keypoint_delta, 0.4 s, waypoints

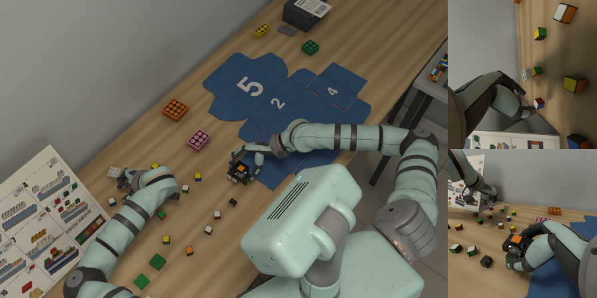R 41 1128 643, -44 70 -56, -78 0 62, 50, tips 12 8 104, 20 71 105, 5 71 105. L -289 1130 580, -57 79 -24, 37 -1 -93, 18, tips 13 -18 105, 13 -61 105, 6 -36 62. Base. Camera 1185, -1 84 54, 100 1 0

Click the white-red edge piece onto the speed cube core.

R500500500488500509512499490t504541486i498477496m500480494 L482504505496494495496494485t500500500i500500500m500500499 B500500500
